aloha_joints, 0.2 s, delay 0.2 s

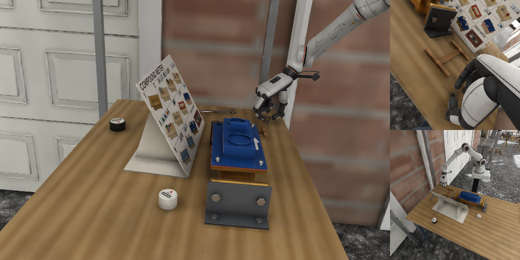R joints 64 48 86 37 56 -125, 457 -503 14, 0 0 -100, 98 18 0, 12, tips 24 43 155, 25 91 157, 9 61 106, -14 57 94, -30 55 84. Torso joints 575. Base. Camera 942 736 516, -13 -91 -40, -99 12 6
[1.112, 0.835, 1.507, 0.638, 0.970, -2.187, 0.09, 0.024, 0.043, 0.155, 0.025, 0.091, 0.157, 0.009, 0.061, 0.106, -0.014, 0.057, 0.094, -0.030, 0.055, 0.084, 0.575, 0.000, 0.000, 0.000]

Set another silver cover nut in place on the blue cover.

[1.115, 0.840, 1.514, 0.654, 0.953, -2.184, 0.09, 0.024, 0.042, 0.155, 0.024, 0.090, 0.157, 0.009, 0.061, 0.106, -0.014, 0.057, 0.094, -0.030, 0.055, 0.084, 0.575, 0.000, 0.000, 0.000]
